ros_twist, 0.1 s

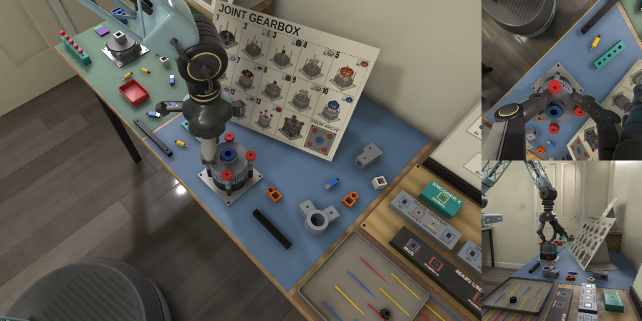R 626 -223 122, -1 0 -100, 84 55 -1, 32, tips 0 -29 176, 30 125 157, 0 26 178, -30 125 157. Camera 331 -525 746, 41 31 -86, 58 -82 -2

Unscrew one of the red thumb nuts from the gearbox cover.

twist: {linear: {x: -0.061, y: 0.065, z: -0.003}, angular: {x: 0.00, y: 0.00, z: 0.00}}
gripper: {position: 0.028}
thumb: {thumb_x: 0.000, thumb_y: 0.000, thumb_z: 0.000}
index: {index_x: 0.000, index_y: 0.000, index_z: 0.000}
middle: {middle_x: 0.000, middle_y: 0.000, middle_z: 0.000}
ring: {ring_x: 0.000, ring_y: 0.000, ring_z: 0.000}
